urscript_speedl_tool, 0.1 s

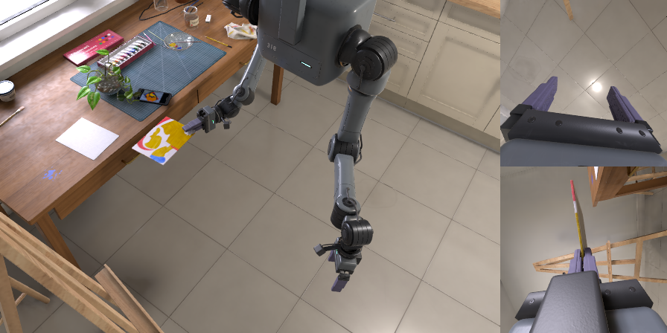R -205 1254 1187, -78 0 -62, 0 100 0, 7. L 303 1252 596, -12 99 -10, 4 11 99, 94. Base. Camera 1344, 3 78 63, 100 -3 0

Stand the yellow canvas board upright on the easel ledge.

speedl(in_tool([0.000, 0.000, 0.000, 0.00, 0.00, 0.00]), a=5) # right
rq_move(255) # right
speedl(in_tool([0.000, 0.000, 0.000, 0.00, 0.00, 0.00]), a=5) # left
rq_move(0) # left
set_base([0.172, -0.004, 0.64])
